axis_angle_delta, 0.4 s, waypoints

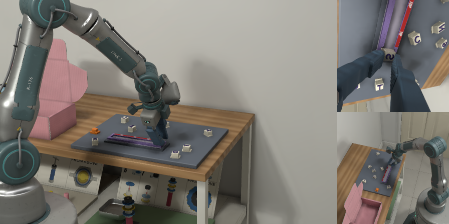R 417 -332 51, 40 -9 -91, 89 -20 41, 19. Base. Camera -1210 -671 739, 92 18 -34, 18 -98 -2

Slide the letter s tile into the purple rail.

position: -0.2 0.1 -0.4; rotation: -0.22 -0.97 0.00 2.7; gripper: 1.7
base: 0.0 0.0 0.0
